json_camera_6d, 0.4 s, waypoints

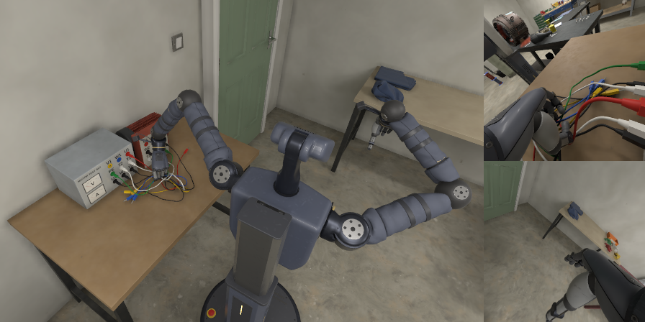R 521 -87 1189, -7 73 68, 49 -57 66, 96, tips 15 -12 123, 21 106 124, 4 106 125, -13 107 122, -28 104 102. L -419 80 1436, -26 75 60, -32 -66 68, 6, tips 18 -31 106, 18 -63 108, 7 -43 74, -10 -40 66, -21 -39 59. Base. Camera 1107, 7 -73 -68
{"right": {"position": [0.521, -0.087, 1.189], "rotation": [-0.868, -0.378, 0.321, 0.491, -0.569, 0.660], "gripper": 0.096, "thumb": [0.015, -0.012, 0.123], "index": [0.021, 0.106, 0.124], "middle": [0.004, 0.106, 0.125], "ring": [-0.013, 0.107, 0.122], "little": [-0.028, 0.104, 0.102]}, "left": {"position": [-0.419, 0.080, 1.436], "rotation": [-0.912, 0.015, -0.411, -0.319, -0.656, 0.684], "gripper": 0.006, "thumb": [0.018, -0.031, 0.106], "index": [0.018, -0.063, 0.108], "middle": [0.007, -0.043, 0.074], "ring": [-0.010, -0.040, 0.066], "little": [-0.021, -0.039, 0.059]}, "base": [0.000, 0.000, 0.000]}

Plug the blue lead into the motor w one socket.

{"right": {"position": [0.521, -0.087, 1.189], "rotation": [-0.869, -0.377, 0.321, 0.491, -0.569, 0.660], "gripper": 0.096, "thumb": [0.015, -0.012, 0.123], "index": [0.021, 0.106, 0.124], "middle": [0.004, 0.106, 0.125], "ring": [-0.013, 0.107, 0.122], "little": [-0.028, 0.104, 0.102]}, "left": {"position": [-0.419, 0.080, 1.437], "rotation": [-0.907, 0.024, -0.420, -0.332, -0.654, 0.680], "gripper": 0.000, "thumb": [0.018, -0.036, 0.106], "index": [0.019, -0.054, 0.108], "middle": [0.006, -0.043, 0.074], "ring": [-0.010, -0.040, 0.066], "little": [-0.021, -0.038, 0.059]}, "base": [0.000, 0.000, -0.001]}
